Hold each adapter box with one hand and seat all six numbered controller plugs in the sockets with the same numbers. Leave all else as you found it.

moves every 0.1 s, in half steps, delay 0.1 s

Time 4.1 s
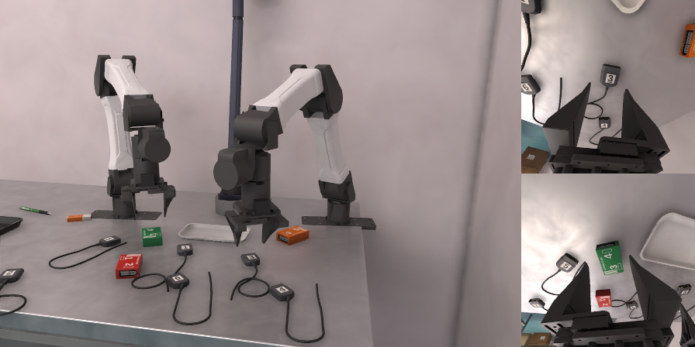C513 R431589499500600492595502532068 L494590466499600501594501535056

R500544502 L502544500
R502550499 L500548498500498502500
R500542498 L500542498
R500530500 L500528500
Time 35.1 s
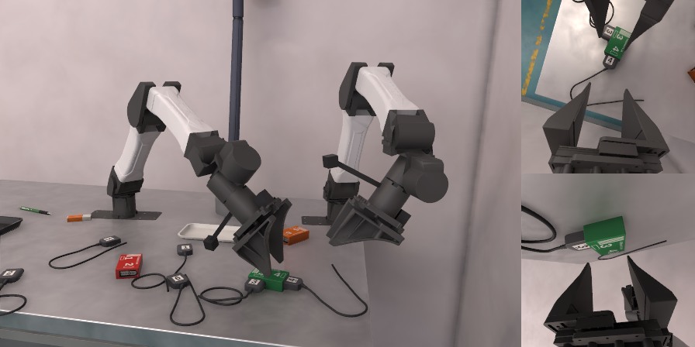C513 R509591439568567471538502593062 L533577441445583491501512599056

R352506493536552529500 L434514502499530485500
R343502501538554532500 L406518506496540481500
R343498511538554532500 L381520516494550476500
R341494519538556532500 L368520528493556471500
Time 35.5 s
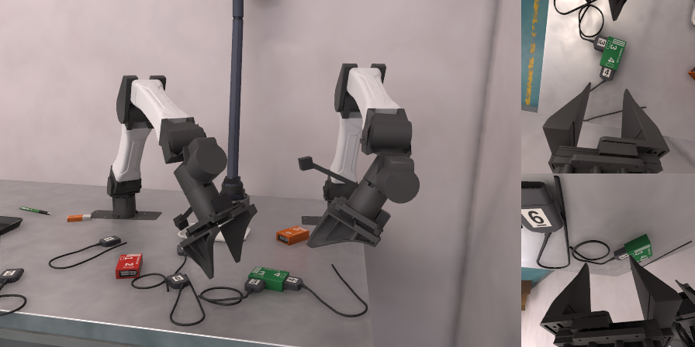C513 R482592437543585471566492575069 L522579441451587499519512597056

R343486528538554532500 L365518539491560471500
R350478534538554532500 L366518550490560473500
R364472541534550531500 L374518560488556474500
R382478544530544528500 L386516563489552477500
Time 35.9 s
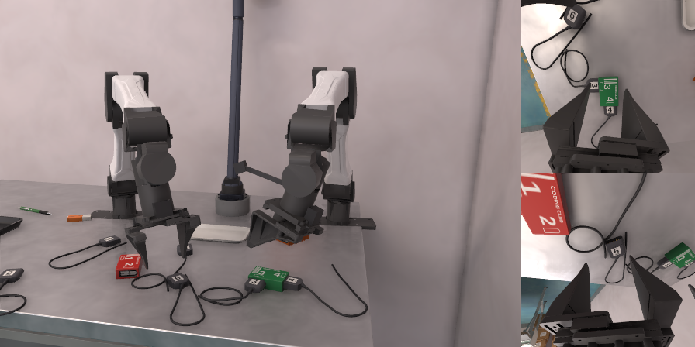C513 R453590441515597483589494545069 L497582447468594508555512583056

R410492542523534522500 L410510556490542481500
R439502532517524516500 L438504545493532486500
R467510519508514508500 L466502529496518493500
R486512507 L487502513497510495500
